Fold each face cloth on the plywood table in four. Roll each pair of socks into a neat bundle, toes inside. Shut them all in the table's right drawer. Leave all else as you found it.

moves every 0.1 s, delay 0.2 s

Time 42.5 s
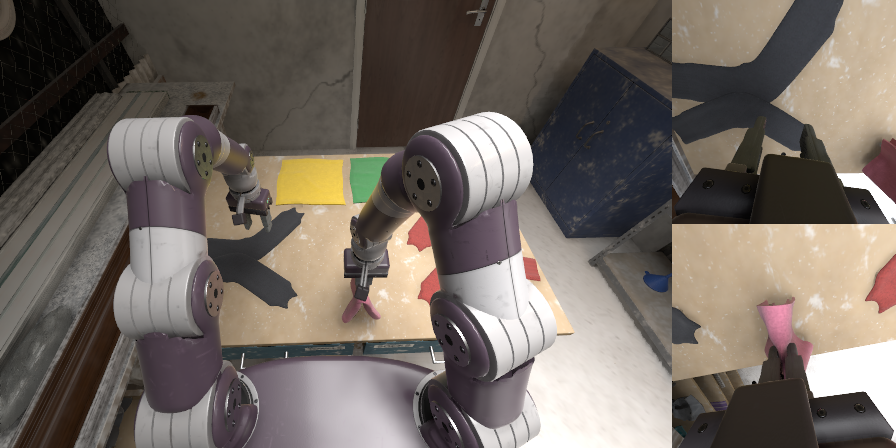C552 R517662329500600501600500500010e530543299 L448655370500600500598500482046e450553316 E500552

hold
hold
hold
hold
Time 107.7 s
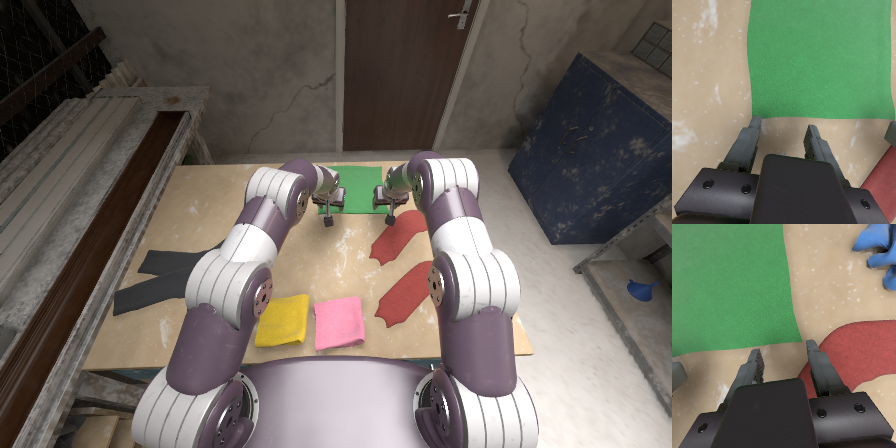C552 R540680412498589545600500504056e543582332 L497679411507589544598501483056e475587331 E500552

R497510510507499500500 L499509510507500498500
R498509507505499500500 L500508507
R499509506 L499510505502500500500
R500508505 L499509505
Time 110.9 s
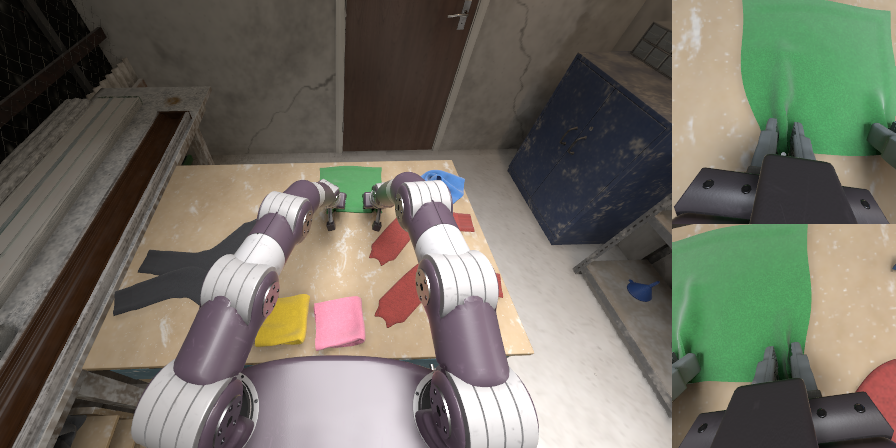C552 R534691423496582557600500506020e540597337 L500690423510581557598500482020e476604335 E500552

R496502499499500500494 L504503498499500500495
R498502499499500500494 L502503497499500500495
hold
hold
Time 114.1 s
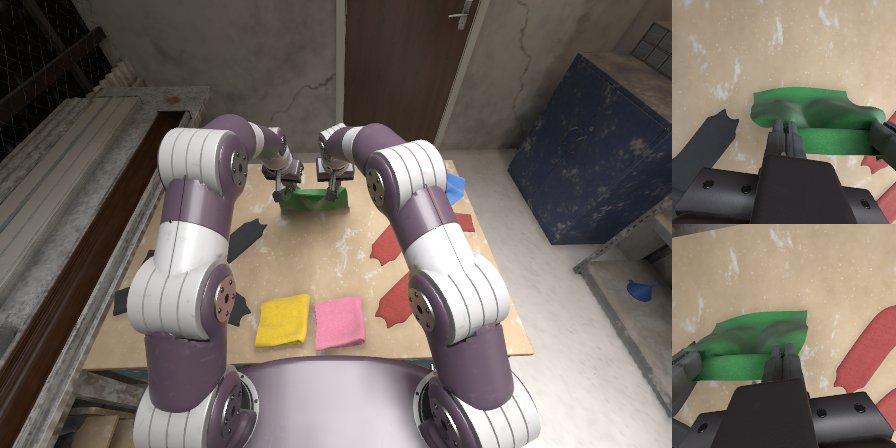C552 R499648401498593537600500506005e523565320 L468648401507593537598499482005e459559320 E500552

R500528472494500499500 L499527472494500501500
R500526472494500500500 L500526472493500501500
R501524473494500500500 L500524473494500501500
R501523473493500499500 L500524473494500501500
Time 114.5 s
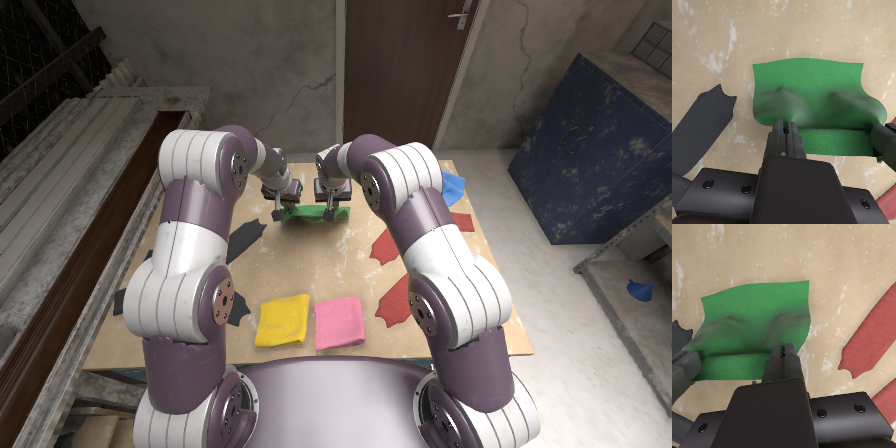C552 R498660390498596529600500506005e521566319 L467660390505596529598500482005e459560320 E500552

R501523473493500499500 L500523473494500501500
R501523473494500500500 L500522473494500501500
R501522473494500500500 L501522473494500501500
R501521472494500500500 L501521473494500501500
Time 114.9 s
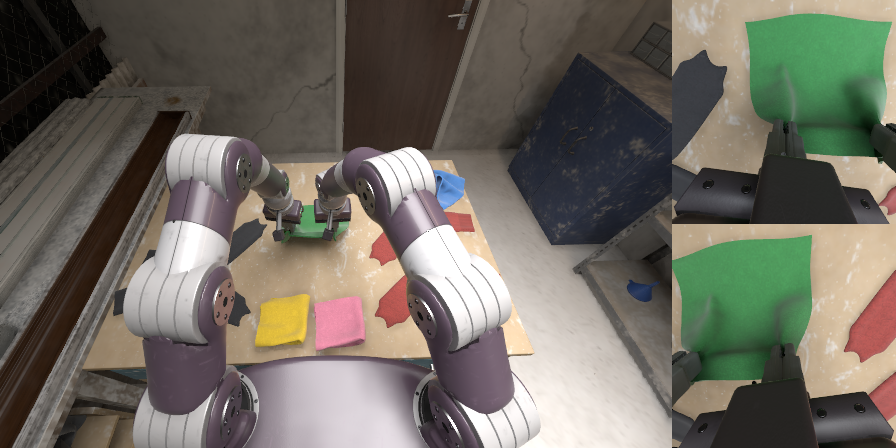C552 R498671378499598520600500506005e520568319 L467671379504598520598500482005e460562321 E500552

R501520472494500499500 L500520471494500501500
R501520471494500499500 L500519471493500501500
R501519471493500500500 L500519470493500501500
R501518472493500500500 L500518471494501501500
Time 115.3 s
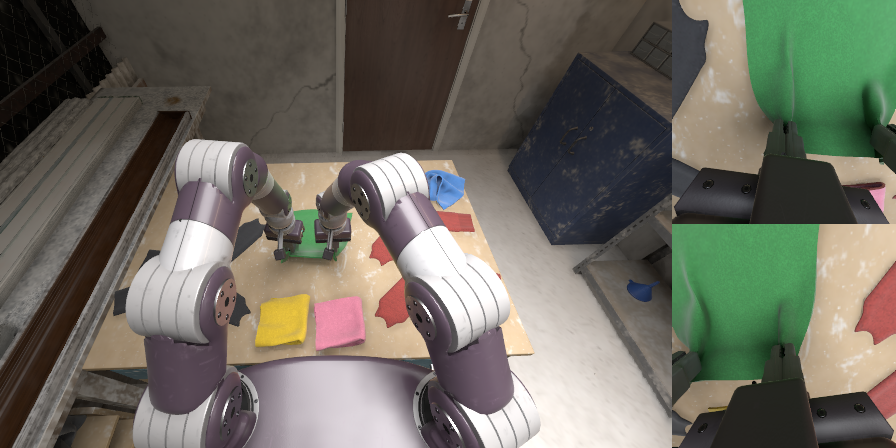C552 R498680367499599511600500506005e518570319 L467680367502599511598500483005e461565322 E500552

R501514476495499500500 L501514476495501501500
R501510482496499500500 L501510482496500501500
R501504490 L500505490
hold
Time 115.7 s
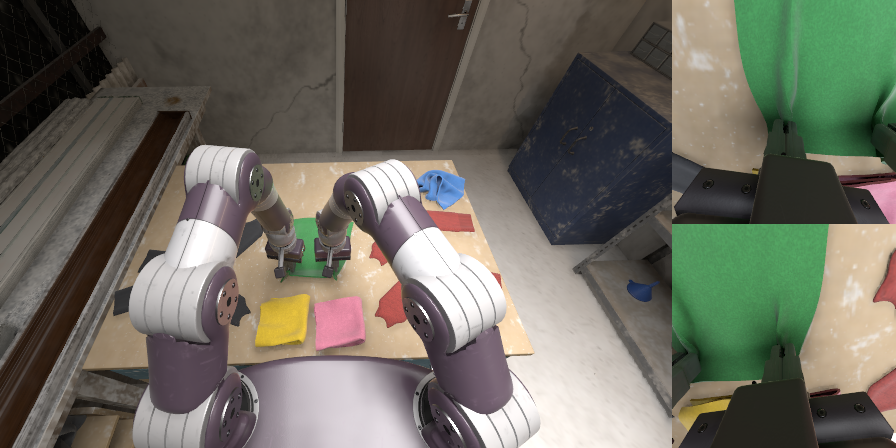C552 R498688355500600502600500506005e516573319 L467688355501600502598499482005e462568323 E500552

R500499499
hold
R501499499500500499540 L500499499500500500540
R503499499500500499540 L498499499500500500540
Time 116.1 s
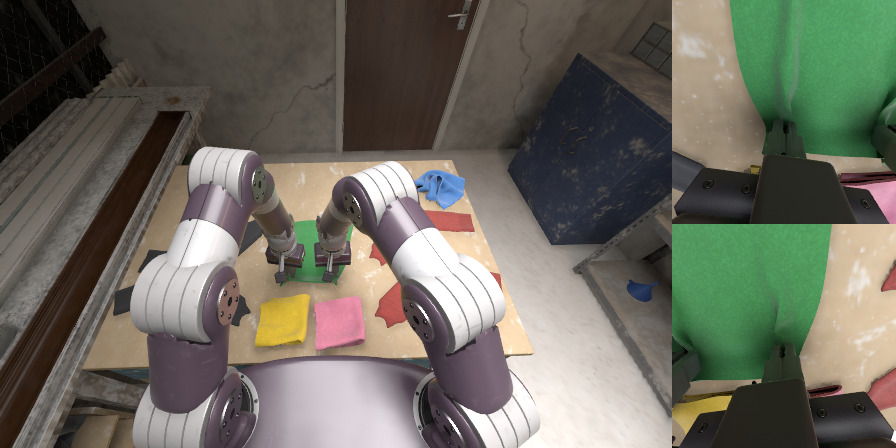C552 R498690353499600500600501507005e516573319 L467690353500600500598500482005e462569324 E500552

R504500500500500500537 L496499499500500500540
R507500499 L494499500
R509499499 L492499500
R510498499 L491499499
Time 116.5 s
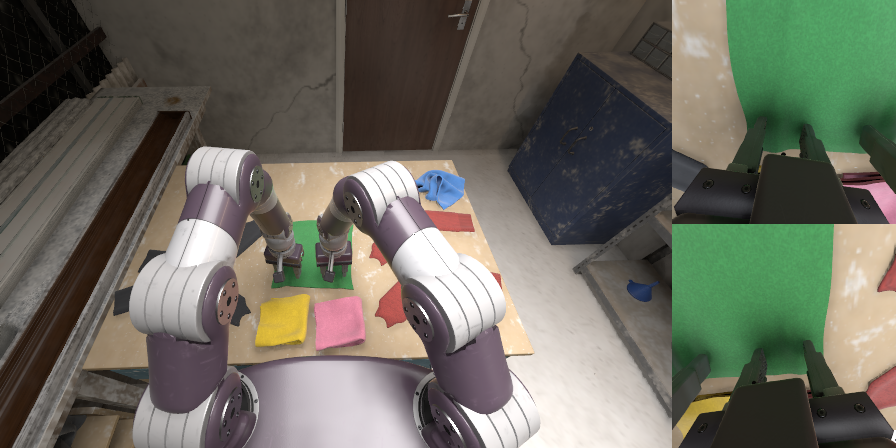C552 R499690353500600500600500507059e516573319 L466690353501600500598499482045e462569324 E500552

R509499499 L491499499
R508500499 L493499499
R506499499 L495499499
R503499499
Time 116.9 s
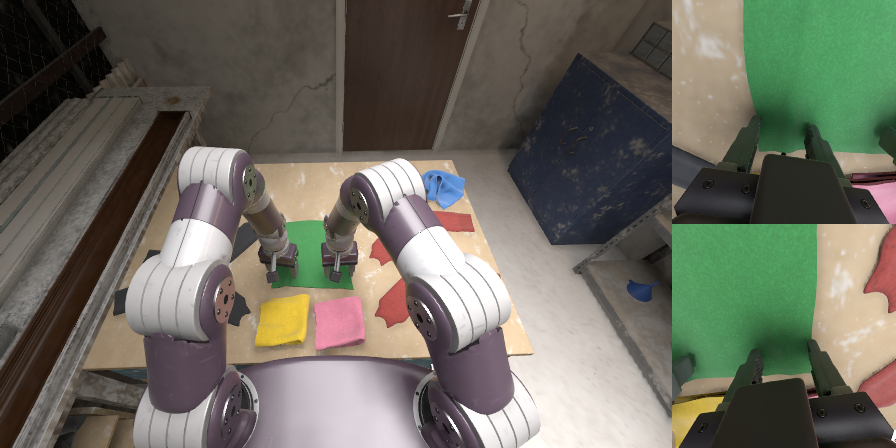C552 R503690353500600500600500507058e518572320 L462690353501600500598499482058e459569324 E500552

hold
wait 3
R501499499
R502499500 L501500500
R502500500 L502500500
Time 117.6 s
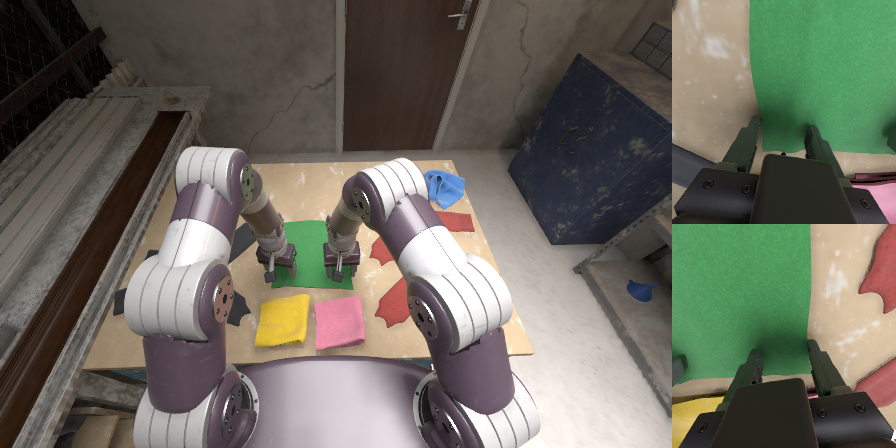C552 R504690353500600500600500507058e519572320 L461690353501600500598499482058e458569324 E500552

hold
hold
hold
R501490500500497500512 L499490500500504500512
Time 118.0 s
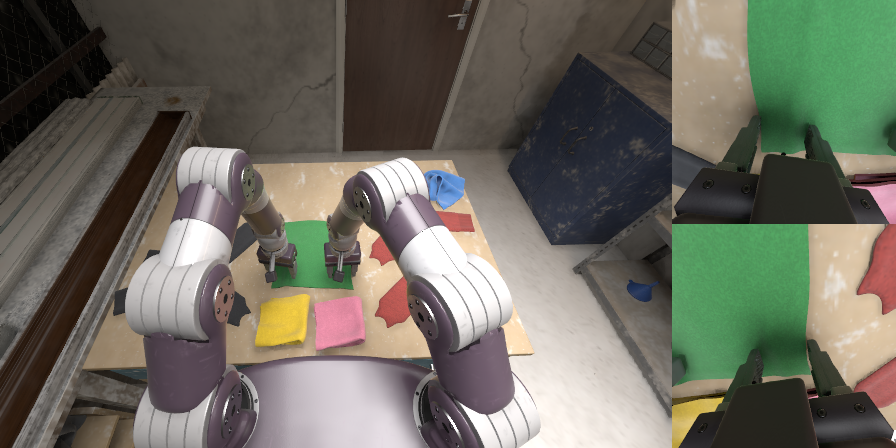C552 R505690353500600500600500507058e519572320 L461690353501600500598499482058e458569324 E500552

R503481501500493500500 L497481501500508500500
R504477502500488500500 L496477502500511501500
R504478503500485500500 L496478503500514501500
R502486505500484500500 L498486505500516500500
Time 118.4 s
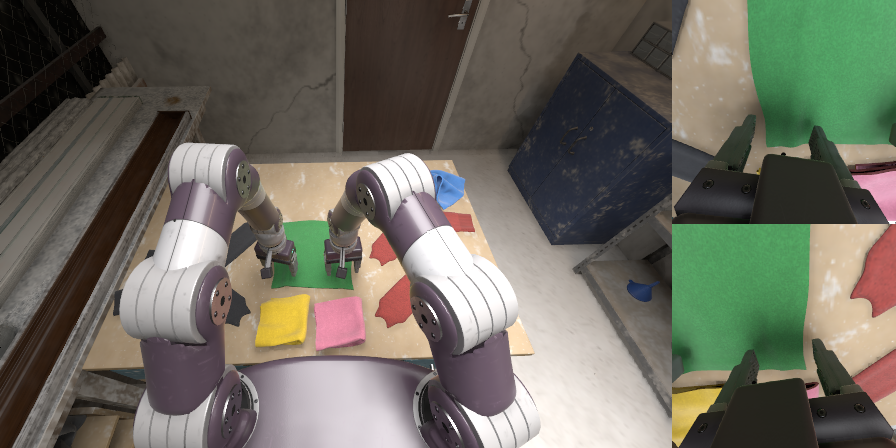C552 R505685354500600500599500514070e520570319 L460685354501600500597500474070e458566322 E500552

R501495506500484500500 L500495506500515500500
R500499506500484500500 L500499507500515500500
R500499506500484500500 L500500506500515500500
R500499505500484500500 L501499505500515500500
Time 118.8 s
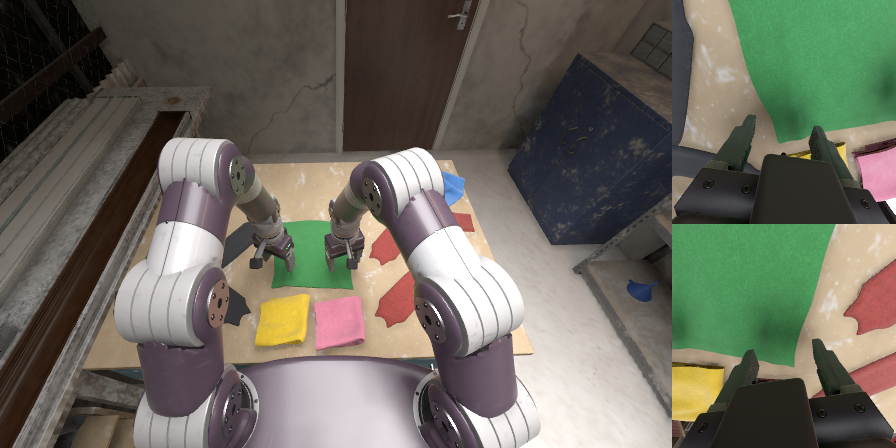C552 R506680356500600500593500538070e522566318 L460680357500600500588500453070e457563320 E500552

R500500505500484500500 L501499505500515500500
R500500506500484500500 L500499505500515500500
R500499507500483501500 L500499506500515500500
R500499506500483501500 L501500506500515500500
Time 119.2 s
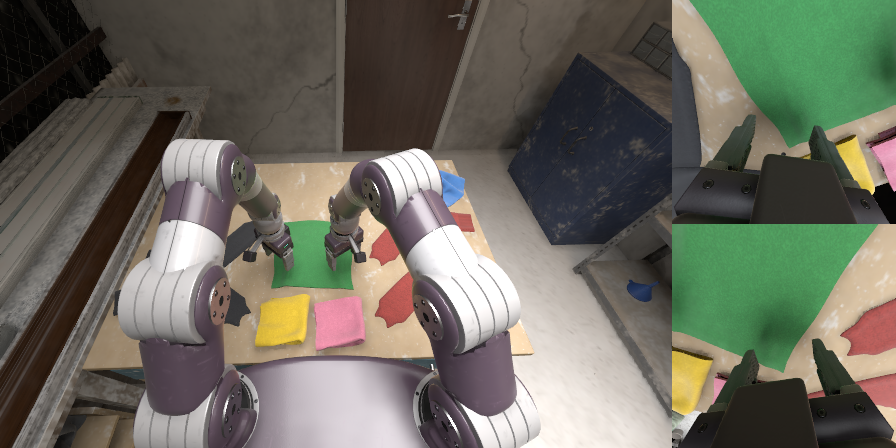C552 R506680359500600499581500559070e522568319 L460680359500600500575500434070e457564322 E500552

R501500506501484500500 L501500506501515500500
R501500506501484500500 L500500507501514500500
R500500506500484500500 L500500506500514500500
R499500507500484500500 L500500507500515500500
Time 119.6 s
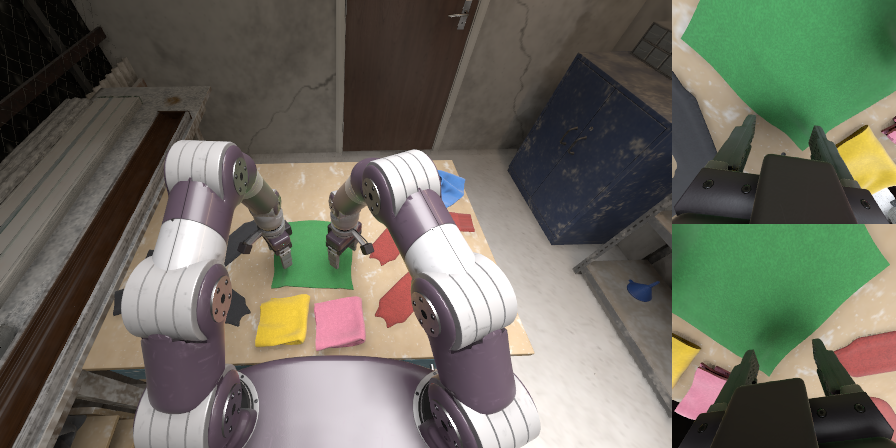C552 R506680362500600500563500578070e522569320 L460680362500600500558500418070e457565323 E500552

R500500508500484500500 L501500508501515500500
R500500507501484500500 L501500507501515500500
R500500507501484500500 L501500507500515500500
R499500507500484500500 L500500507500515500500
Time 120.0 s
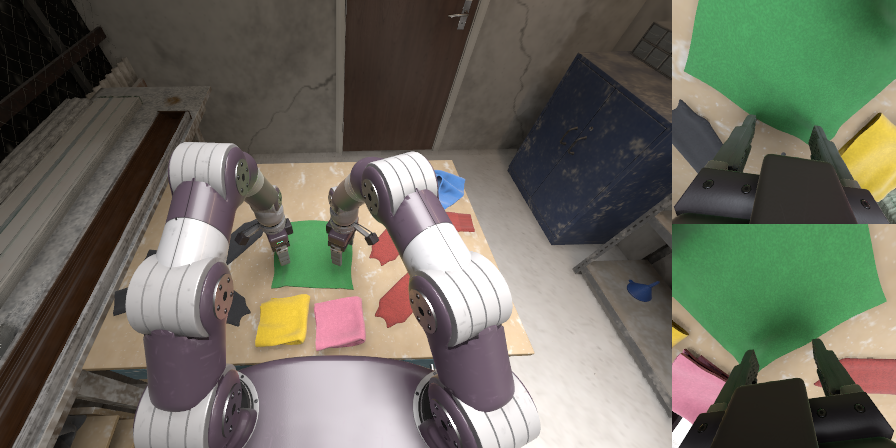C552 R506681366500600499542500591070e522571322 L460681366501600500538500408070e457567324 E500552

R499501508500484500500 L500501508500515500500
R499502508500484501500 L501501508501515501500
R499501508500485501500 L501501508501514500500
R499501506501487500500 L501501506500511500500
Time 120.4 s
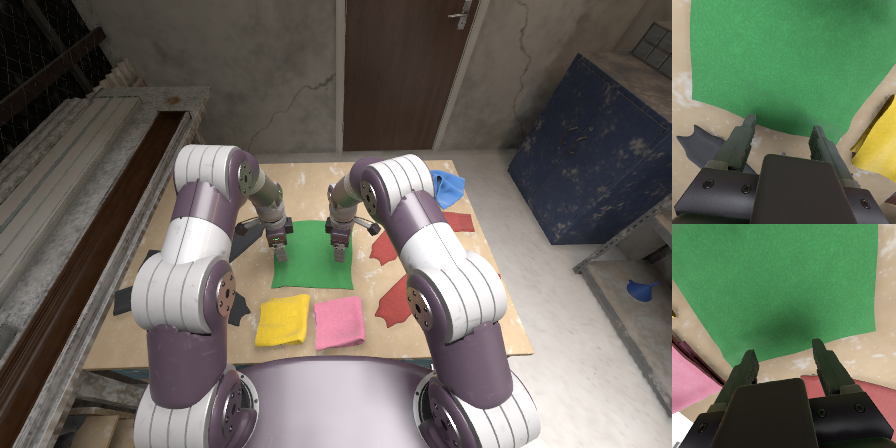C552 R505681369500600500518500598070e522573323 L460682370500600499516499401070e457570326 E500552

R500500504501491500500 L500500504500508500500
R500500502500495500500 L500499502501505500500
hold
hold
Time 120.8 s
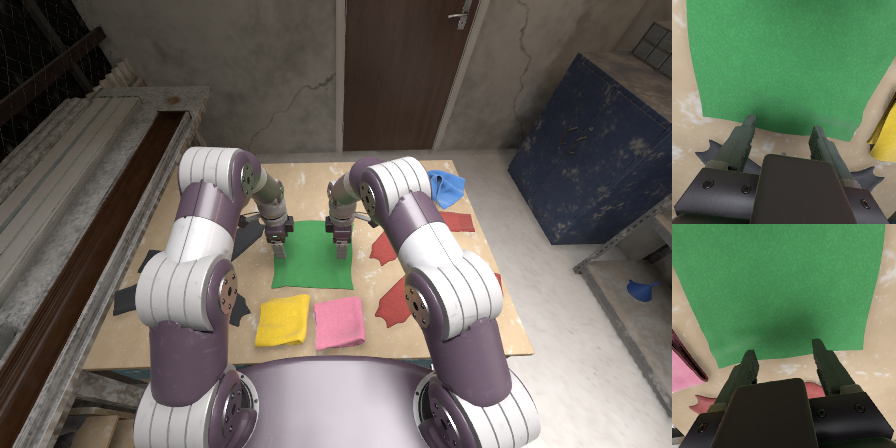C552 R505682372500600500501500600070e522576325 L460682372500600500500500400070e457571327 E500552

hold
R501502499501501500496 L502503499500500500496
R503506500 L504507500
R504511501 L505510501
R504513501 L505512502
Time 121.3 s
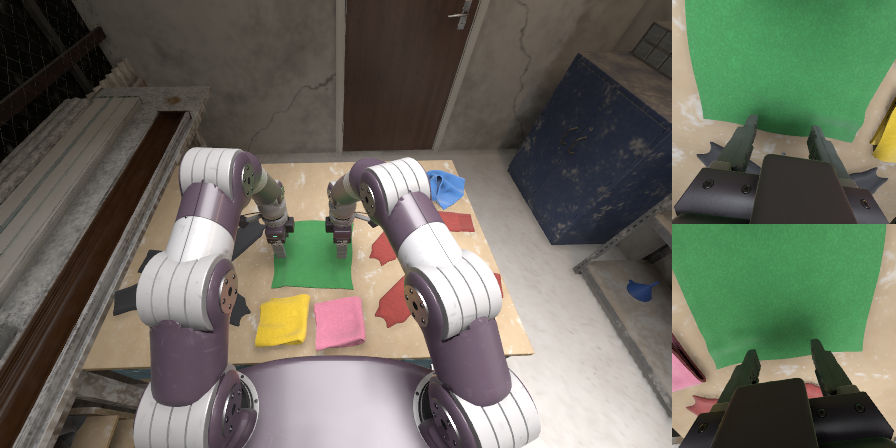C552 R505683372500600500501500600066e522576325 L460683373500600500499500400066e457572327 E500552

R503513500 L503513501
R501511500 L501512500
R500510499 L501510499
R500509499 L501508499
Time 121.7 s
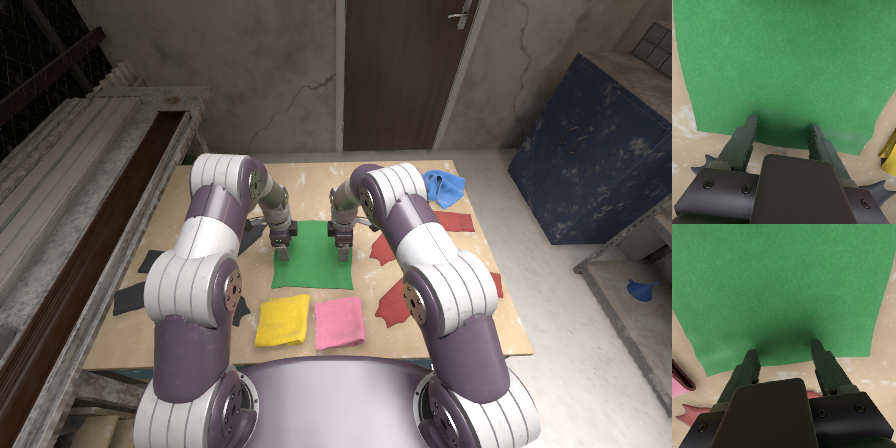C552 R506689373500600500501500600066e522580327 L462689373500600500499500400066e458576329 E500552

R501507499 L500507499
R501504499 L500505499
R501502499
hold
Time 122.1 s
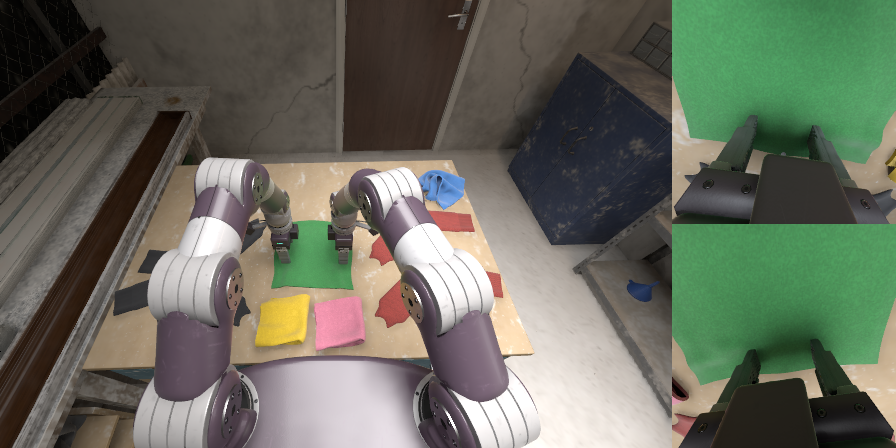C552 R506693373500600500501500600066e522583328 L462692374500600500499500400066e458579331 E500552

hold
R500502499499500500490 L500504499500500500490
R500502499499500500490 L500504499500500500490
R501502499500500500490 L500504499500500500490
hold
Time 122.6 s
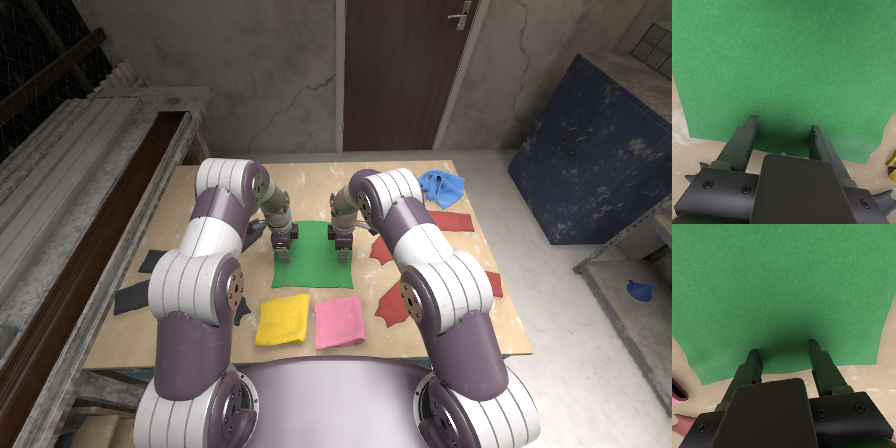C552 R506693374500600500501500600057e522584329 L462692374500600500499500400066e458580332 E500552

hold
R501502499499500500497 L500504499500500500490
L500504499500500500493
hold
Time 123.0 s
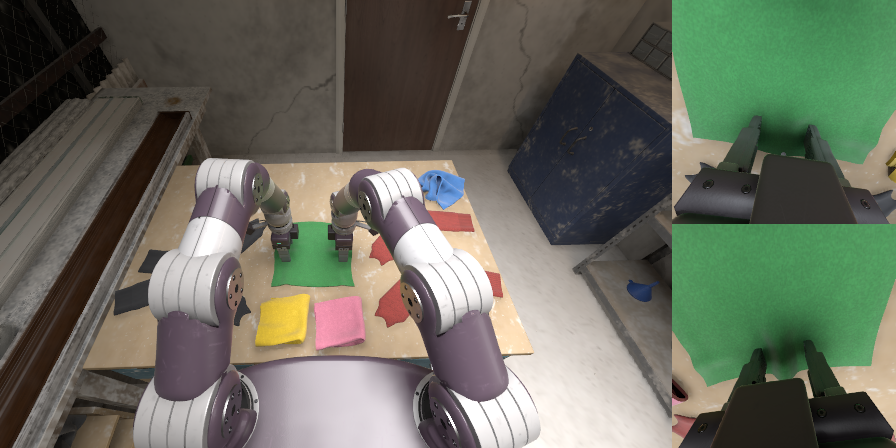C552 R506693374500600500501500600048e522584329 L462692374500600500499500400057e458580332 E500552

hold
hold
hold
R500502499500500500504 L500504498499500500497
hold
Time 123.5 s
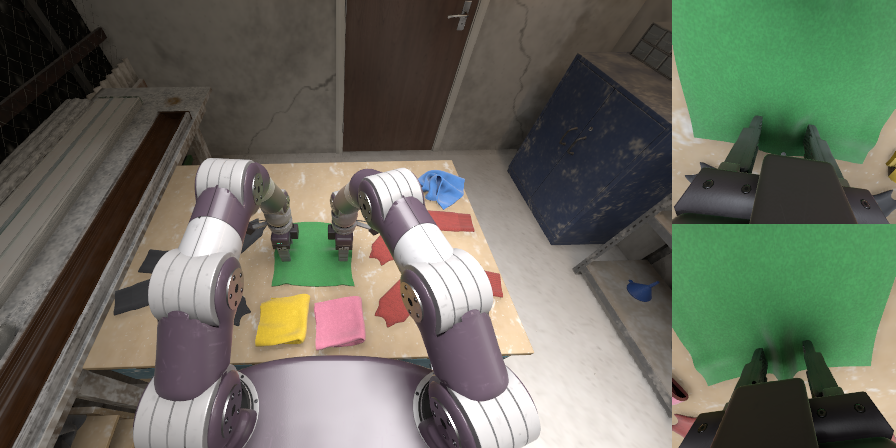C552 R506693374500600500501500600048e522584329 L462692374500600500499500400050e458580332 E500552

L500504498500500500500
R501502499500500500497
hold
hold
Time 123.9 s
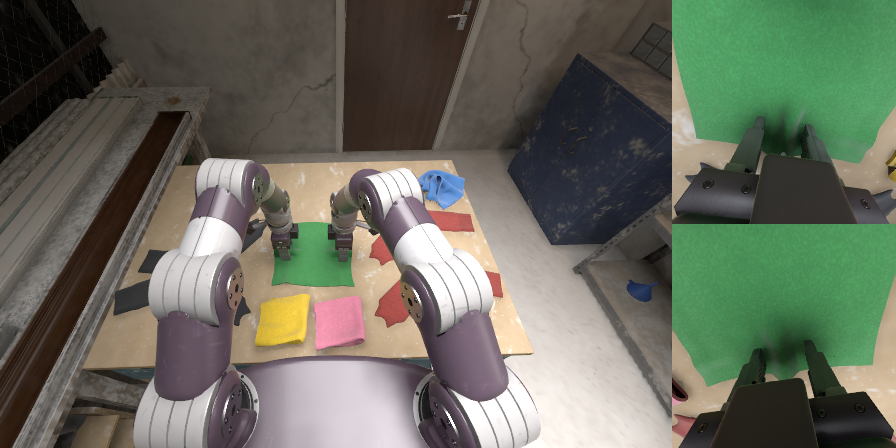C552 R506693374500600500501500600051e522584329 L462692374500600500499500400048e458580332 E500552

L500504498500500500504
hold
hold
R501502499499500499490 L500504498499500500490
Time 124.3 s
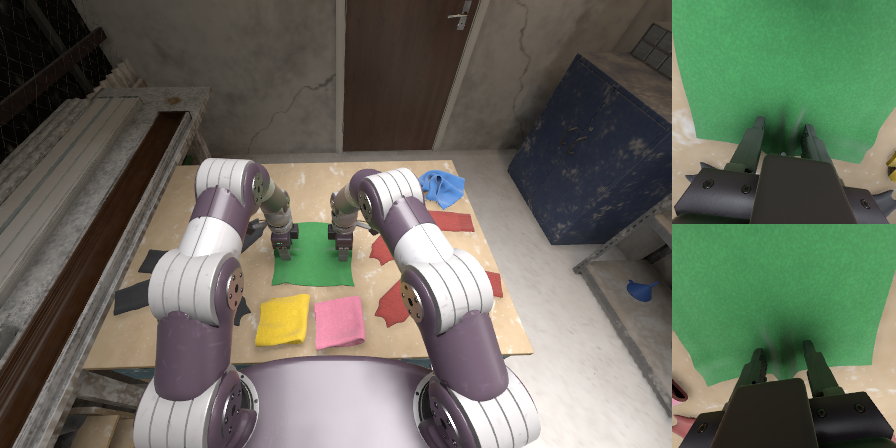C552 R506693374499600500501500600049e522584329 L462692374500600501499501400051e458580332 E500552

R501502499499500499490 L500504498499500500490
R500502498500500500490 L500504498500500500490
R500502498500500500493 L500504498500500500490
hold
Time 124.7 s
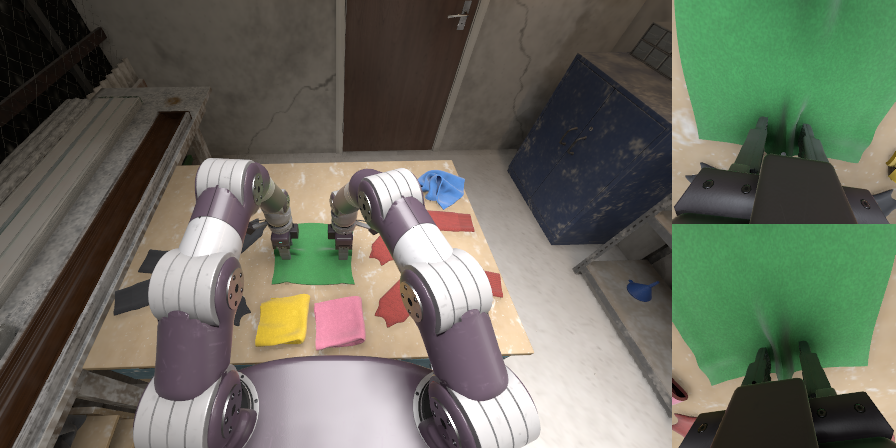C552 R506693374500600500501500600039e522584329 L462692374500600500499500400042e458580332 E500552

hold
hold
hold
R501502499500500500490 L500504498500500500490
R501502499500500500490 L500504498500500500490
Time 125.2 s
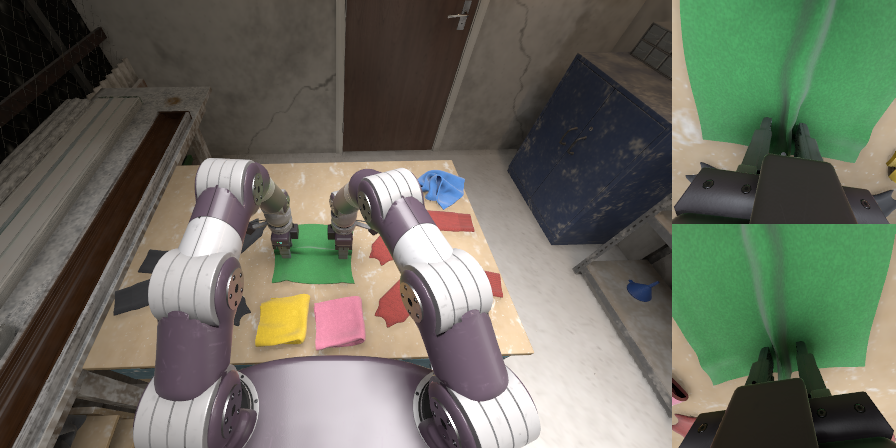C552 R506693374500600500501500600032e522584329 L462692374500600500499500400032e458580332 E500552

R501502499500500500494 L500504498499500500494
hold
L500504498500500500497
hold
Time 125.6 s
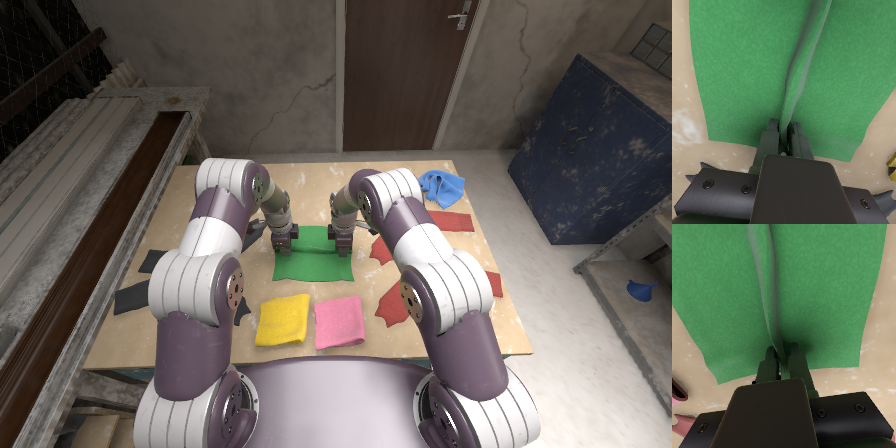C552 R506693374500600500501500600017e522584329 L462692374500600500499500400017e458580332 E500552

hold
hold
R500502498500500500492 L500504498499500500492
R500502498500500500492 L500504498499500500492
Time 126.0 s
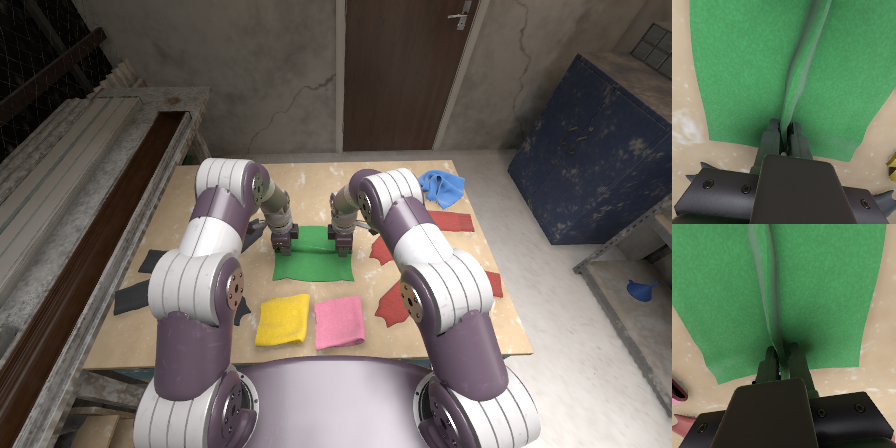C552 R506693374500600500501500600017e522584329 L462692374500600501499501400016e458580331 E500552

R501502499499500500493
hold
R500502499500500500500
hold
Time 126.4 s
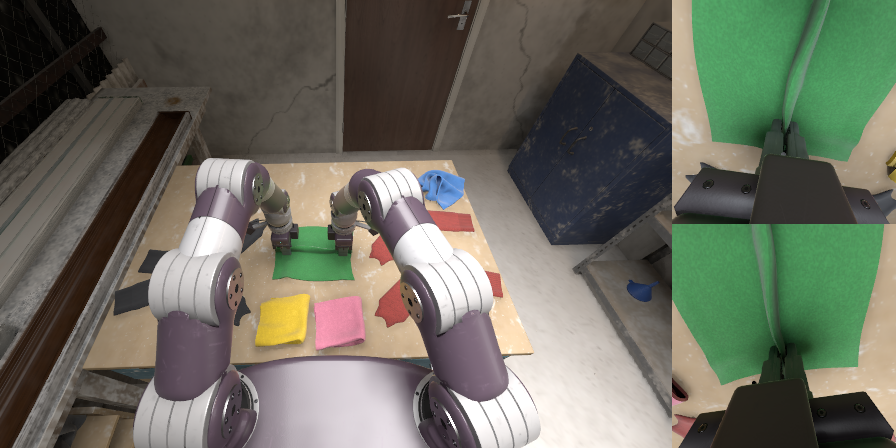C552 R506693374500600500501500600006e522584329 L462692374500600500499500400009e458580332 E500552

hold
hold
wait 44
R501496499 L500499498
R501490499 L500492498
